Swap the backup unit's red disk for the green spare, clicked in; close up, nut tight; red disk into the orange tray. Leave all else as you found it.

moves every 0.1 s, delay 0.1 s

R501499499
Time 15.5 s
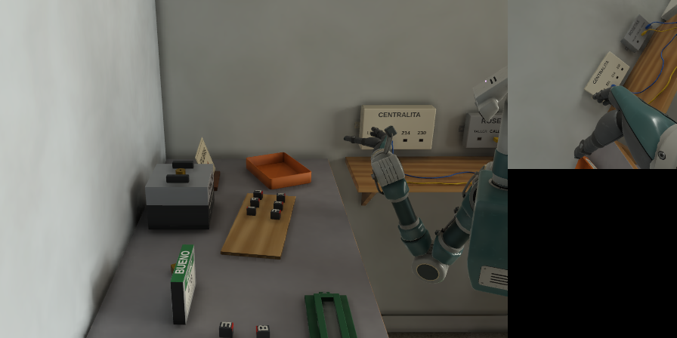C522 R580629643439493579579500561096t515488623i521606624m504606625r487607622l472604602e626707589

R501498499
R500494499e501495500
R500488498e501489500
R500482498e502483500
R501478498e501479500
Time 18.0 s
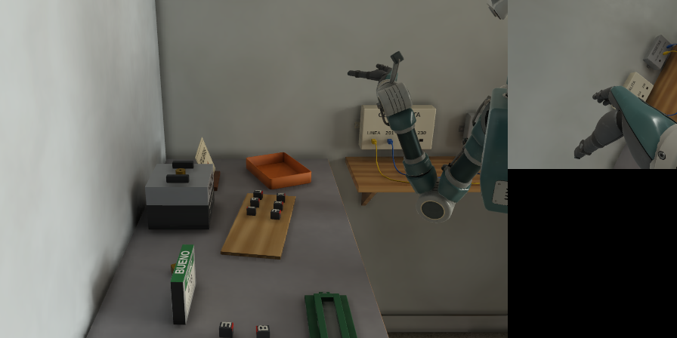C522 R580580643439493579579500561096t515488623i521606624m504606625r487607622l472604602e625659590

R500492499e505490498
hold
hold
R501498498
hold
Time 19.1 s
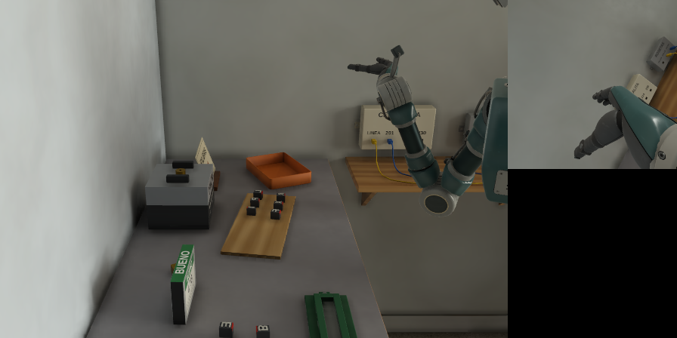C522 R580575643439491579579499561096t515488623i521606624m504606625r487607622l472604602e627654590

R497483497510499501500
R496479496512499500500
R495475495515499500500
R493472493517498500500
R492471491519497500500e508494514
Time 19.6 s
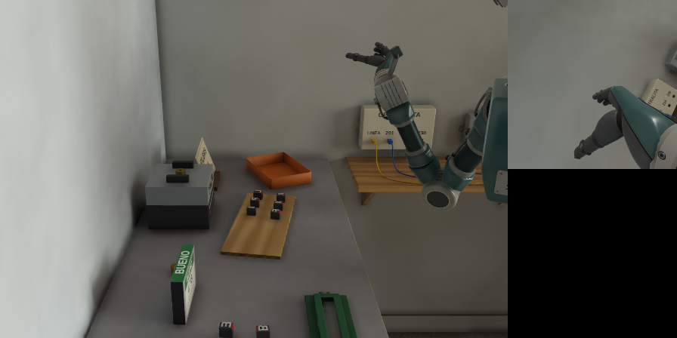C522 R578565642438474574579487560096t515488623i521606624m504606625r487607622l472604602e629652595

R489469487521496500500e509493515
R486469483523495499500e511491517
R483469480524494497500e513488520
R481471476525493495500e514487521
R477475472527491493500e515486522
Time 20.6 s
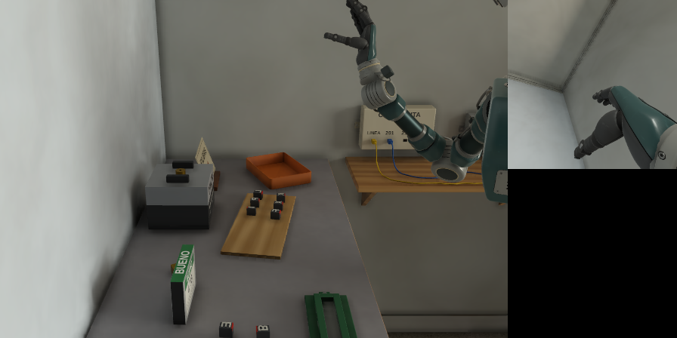C522 R554541616415448512552425541096t515488623i521606624m504606625r487607622l472604602e640639615

R461524469524486475500e518475522
R462528470521486475500e510476518
R463526466517484476500e497481513
R465522460514482476500e484485509
R467520456512481476500e476487507
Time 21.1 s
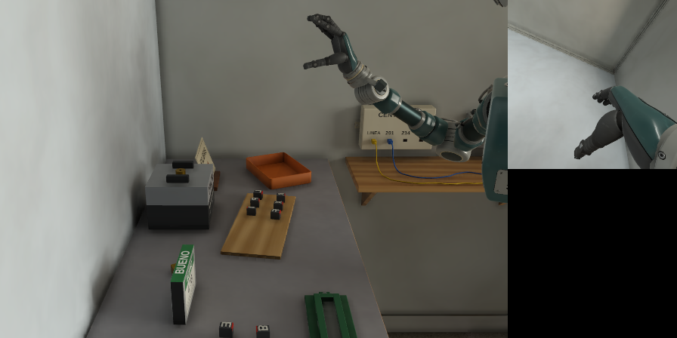C522 R534555599404489475507401515096t515488623i521606624m504606625r487607622l472604602e645628624

R471521456512482476500e473486506
R475523458511484474500e472485505
R479525461512486473500e471483504
R483526464512488471500e470481503
R486527466511489470500e468478502
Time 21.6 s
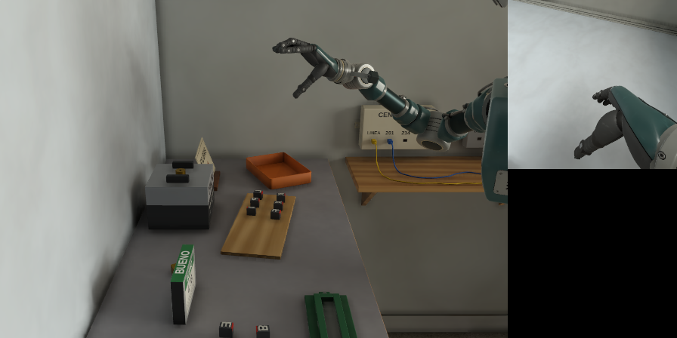C522 R520570578421538452462408489096t515488623i521606624m504606625r487607622l472604602e632621627

R490525469510492469500e468475502
R494524475511495468500e468472501
R498522482513499467500e468469500
R502520489515503468500e469466498
R505517497516508469500e472464497
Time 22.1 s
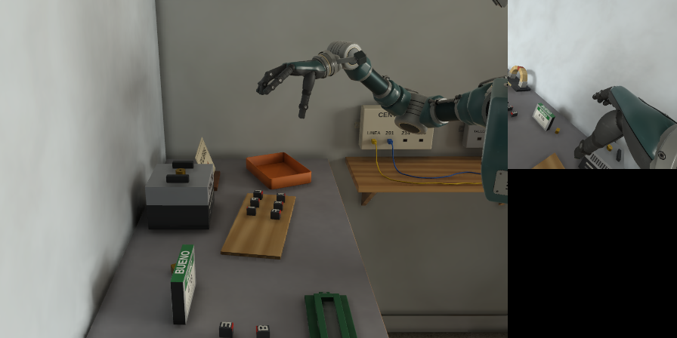C522 R518585566461582458421447469096t515488623i521606624m504606625r487607622l472604602e615607627

R508513503516512470500e474460496
R509511504513519470500e478460496
R506513498505524474500e484465496
R501516494499528479500e490470497
R499518494496529483500
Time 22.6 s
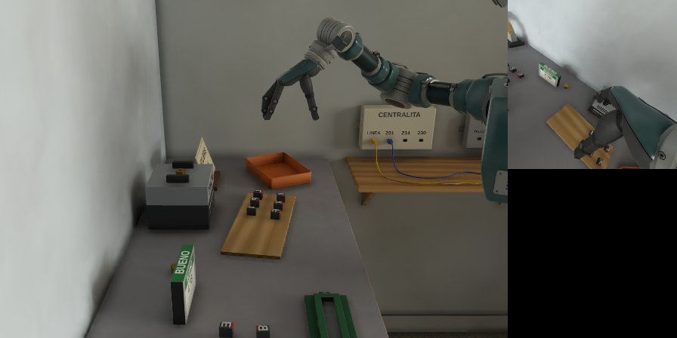C522 R522593567500598480400498491096t515488623i521606624m504606625r487607622l472604602e603588625

R498518497496530487500
R497518501497531489500
R497516505498532491500
R498515509500532493500
R499513513501532496500
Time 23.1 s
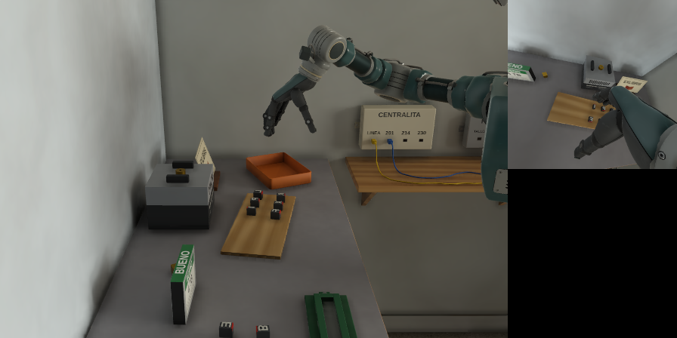C522 R521602568508596472412520544096t515488623i521606624m504606625r487607622l472604602e597584622

R499512516502532498500
R499510519502531500500
R499508521503530501500
R500506524503530502500
R501504524504528503500
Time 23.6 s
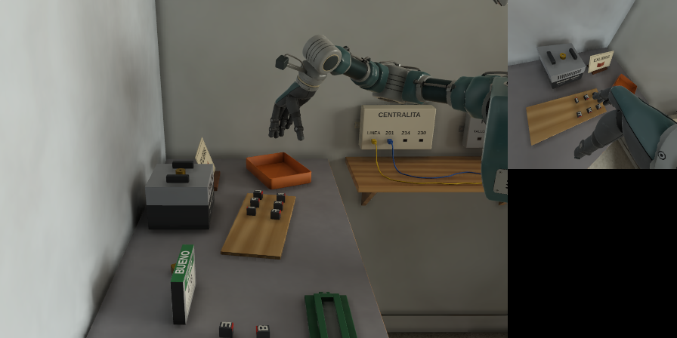C522 R520608578494596474449519584096t515488623i521606624m504606625r487607622l472604602e595584620

R502503525505527504500
R503501525505525505500
R503499525505523506500
R504497524505521507500
R504497523505520507500
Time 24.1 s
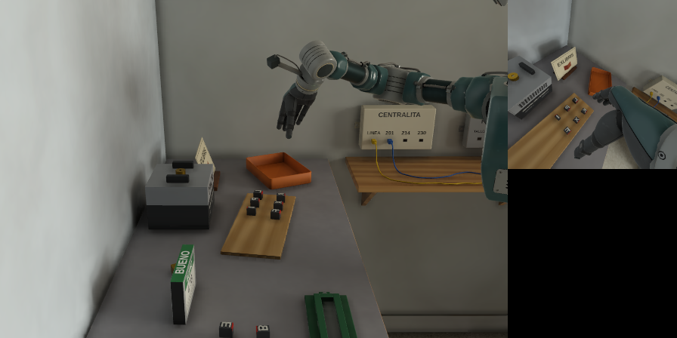C522 R520609592477596488491510599096t515488623i521606624m504606625r487607622l472604602e596585620

R505496521505518507500
R505495520505516506500
R505495518504514506500
R504495515504513505500
R504496513503511505500e513432499
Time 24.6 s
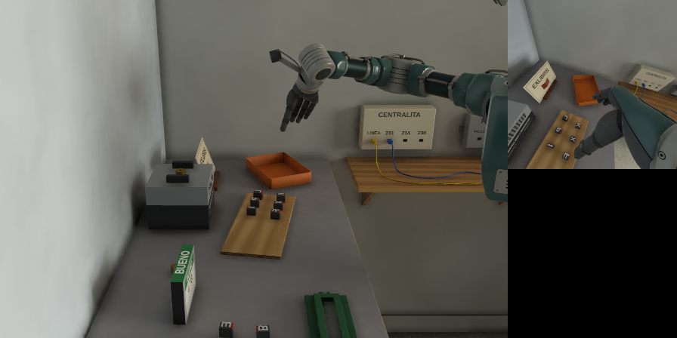C522 R521607604464593504519503598096t515488623i521606624m504606625r487607622l472604602e599579623

R504496510503508504500e518381481
R506494511502508504500e516402480
R508494513501508503500e511443485
R505496509501505501500
R501501502
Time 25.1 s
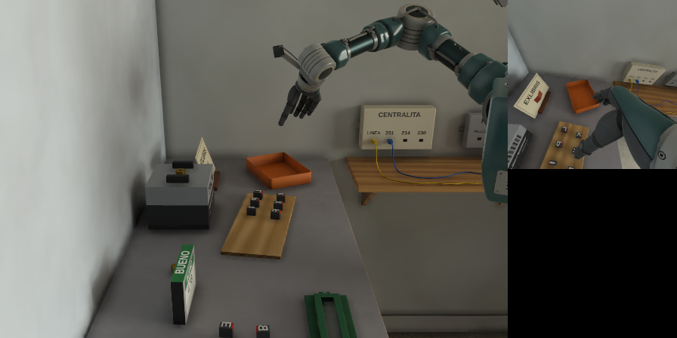C522 R522605609459590513532501595096t515488623i521606624m504606625r487607622l472604602e604546618

hold
hold
hold
hold
hold
R501499498
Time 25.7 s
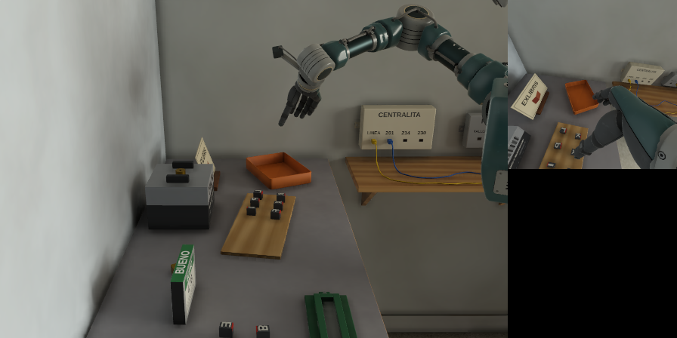C522 R522605610460591514532500595096t515488623i521606624m504606625r487607622l472604602e604546618

R501499497
hold
hold
hold
B502500502
B509498508
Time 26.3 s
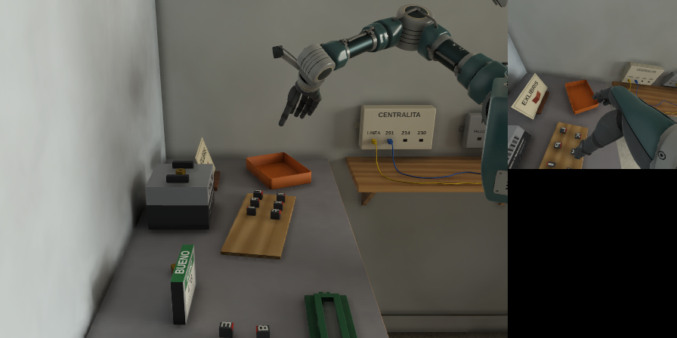C522 R522605609460591514532500595096t515488623i521606624m504606625r487607622l472604602e604546618

B519496517
B530494527
B539493535
B546492541
B549491543
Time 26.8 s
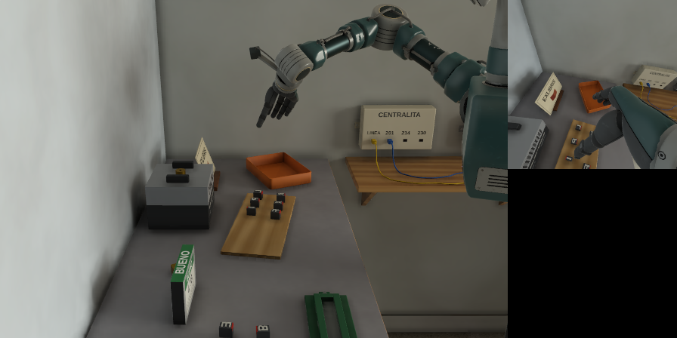C522 R503605606459591510524500597096t515488623i521606624m504606625r487607622l472604602e587546621

B549491544
B546492542
B541493537
B534495530
B525496522
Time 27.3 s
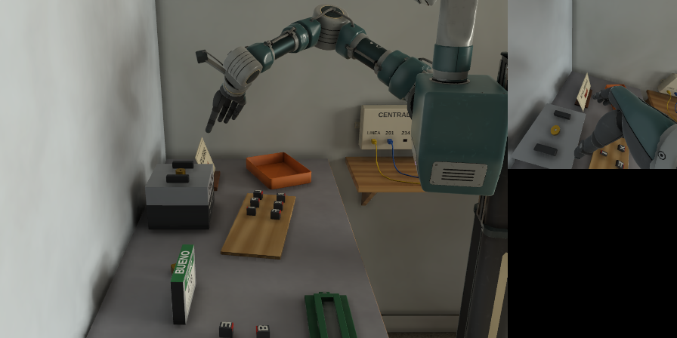C522 R470605596458591504509500600096t515488623i521606624m504606625r487607622l472604602e550546623

B514498513
hold
hold
hold
hold
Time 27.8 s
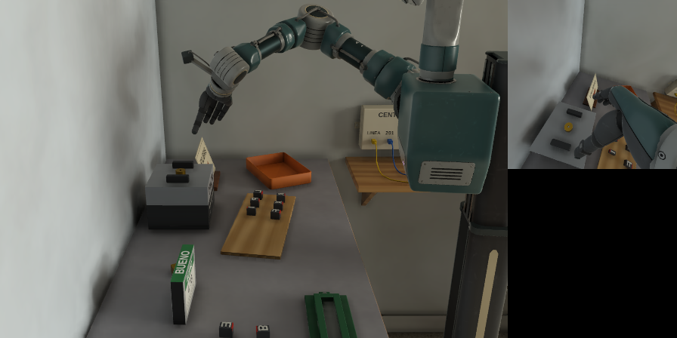C522 R464605593458591503506500600096t515488623i521606624m504606625r487607622l472604602e540546623

hold
hold
hold
hold
hold
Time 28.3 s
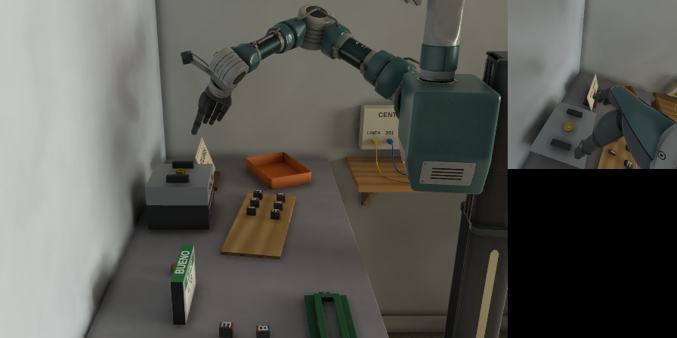C522 R463605593458591503506500600096t515488623i521606624m504606625r487607622l472604602e540546623

Ri499500500m500495500r500499500
Ri497500500m500471496r500482501l500494503
Ri495500500m501446477r501452490l503467506
Ri495500500m502447460r502437461l507440489
Rm502467455r502455449l507442460
Rm501489470r501481459l502469455
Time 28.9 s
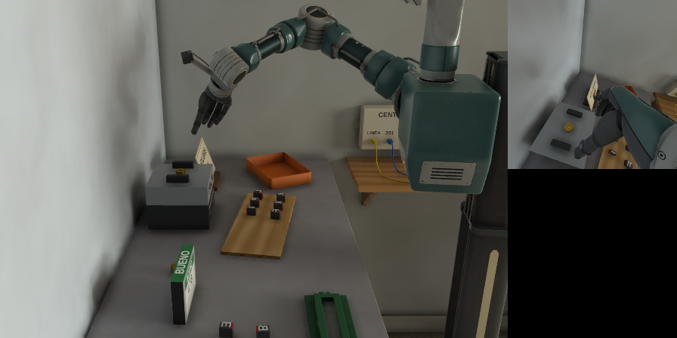C522 R463605593458591503506500600077t515488623i517605624m505555604r488559611l476571608e540546623

Rl501494468
Rr501499496l501501491
Rr501500498l501500498
Rr501500498l501500498
R501500499t500502501i500494502r500500496
R498503499500503500500t500507502i500487502
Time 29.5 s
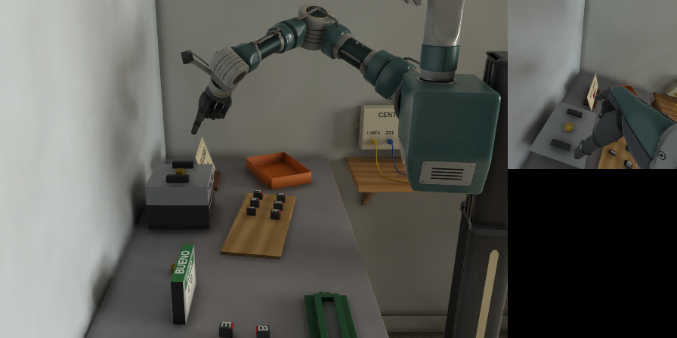C522 R463605593458591503506500600072t515488623i515605624m506544575r490540569l479539562e539546623

R494508499500508500500t500512501i500484501l500500499
R489513499500513499500t500513501i500488500
R486517500500517499500t500510500i500490500
R485520501500519500500i500489500
R486522501500520500500t500503498i500488500
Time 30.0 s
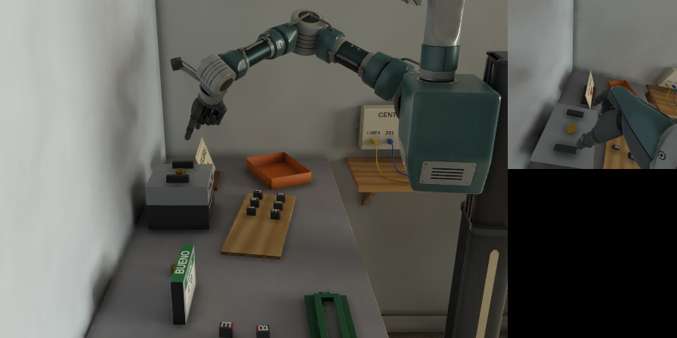C522 R459610593460591509522500597048t515503626i515587625m506544575r490540566l479539560e533549617

R488522500500519500500t500508499i500496499
R490521500500518500500t500511500i500496500e481518475
R491519500500516500500t500512500
R492518499500514500500i501489499m500500499r500501499l500500499
R495515499500511500500t500499500i500499500m501500500r500501500l500501500
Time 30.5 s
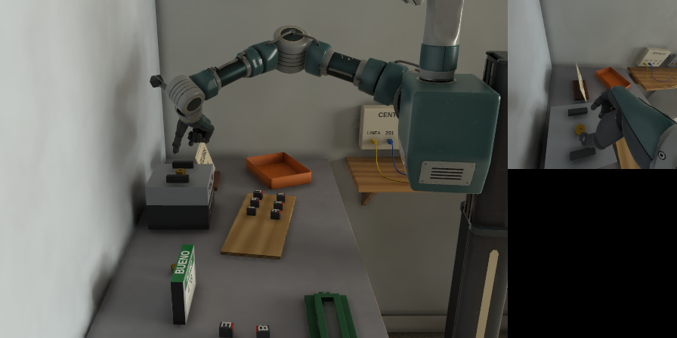C522 R452622595466591522553500585031t515514624i515576625m506544575r490540566l479539560e523559604

R497510499500508501500t500502500l500501500
R499505500l500500501
R500501499500501500500
Rm499500500
hold
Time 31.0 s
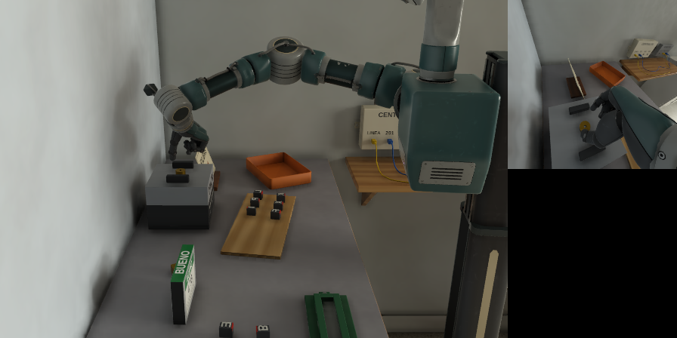C522 R450627595468591525563500578027t515518624i515575625m507544574r490541566l479539560e520564600

R501500499t500502500i500498500
R501508499t500506499i500495499l500500499
R500517498t500501500i500499500
R500521498t500506499i500494499r500500499
R500520498t501514497i501485497m500500497r500500497l501500498
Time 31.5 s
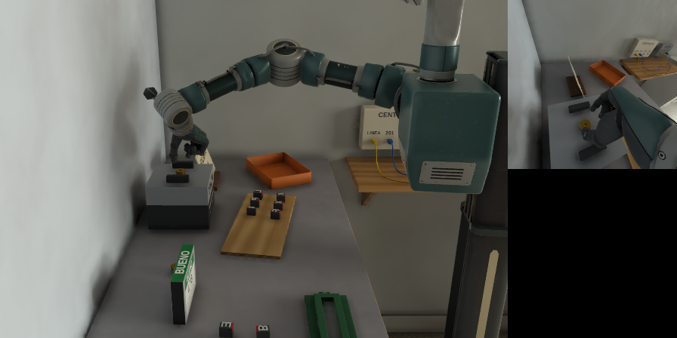C522 R450630595468592525563500578021t515522624i516572625m506544574r490541566l478539559e520566599

R501518499t500501500i500499500m501500500r500499500l501500500
R501515499t499495501i499505501m500500501r500500501l500500501
R501509499501501500500t499491502m500500502
Rt499495501
Rt500498500
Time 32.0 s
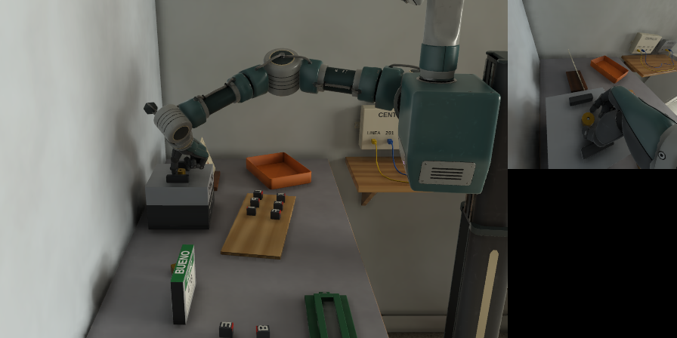C522 R450639594469591526563500578020t515522624i515572625m506543574r490540566l479539560e518571598

hold
Rt500503500i500499500
R501499499500499501500t500509500i500493500
Rt500506500i500494500
R501499499500498501500t501505499i501494499m500500499r500500499l501500499
R501499499500497500500t501510497i501490497m500500497r500500497l501500497
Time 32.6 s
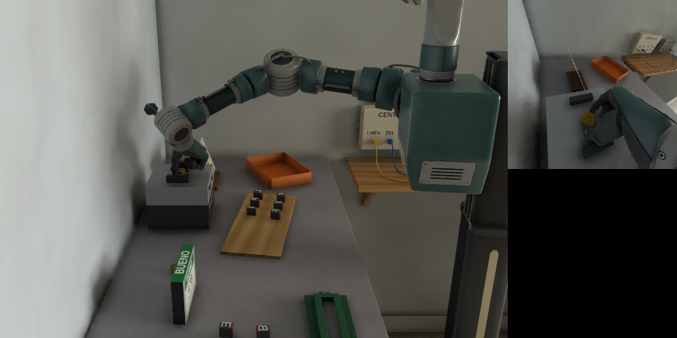C522 R450639594468591526563500578014t515526624i515568625m506543574r490540566l478539560e519571598

R502499500500491500500t502515496i502486496e503494507
R502499501500483500500t501511497i501489497m500500497r500500497
R502498502500470499500t501511497i502489497m500500497r500500497l501500497
R501499503499457497500m500500497
R500498503499450494500t501513497i502488497m500500497r500500497
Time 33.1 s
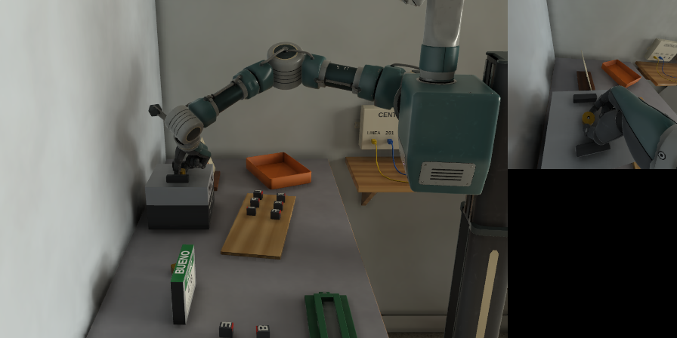C522 R450639594463591517541500591011t515528624i515565625m506544570r490540562l479539556e522567606

R499498502500448491500i502487497m500500497r500500497l500500498
R498498501502448489500t500512497i501489497m500500497l500500498
R500499498500500500500t500506499i501493499m500500497r499501497l500500498e499501499
R501500497m500500497l500501498
Rt501508498i500496499m500501498
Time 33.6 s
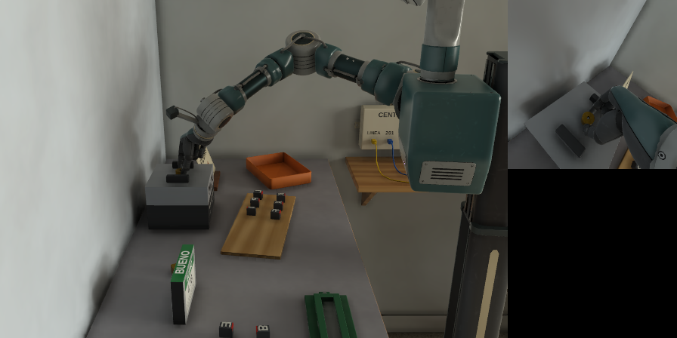C522 R450639596470595492476501597012t514527624i516564625m506544566r491540558l479539553e532563622

Rt503505499i501492498m500501498r500501499l500501499
hold
Rl500501500
Rt501503499i500497499
Rt499500500i500501500m500500501l500499500
R501500499t500499500i500501500l500499500
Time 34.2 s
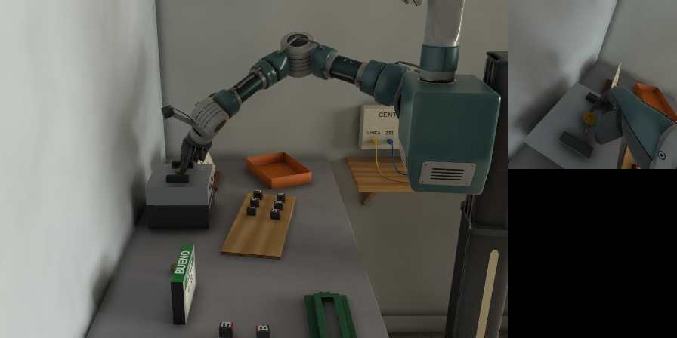C522 R450639595467594496489500599013t514528624i515567625m506545563r490542557l478541551e530563619

R502500500500502500500t500498500i500502500
R503500500500504500500t500498500i500502500
R502500499500505500500t500497500i500503500
Rt500497500i500503500
R501499499t500496500
hold
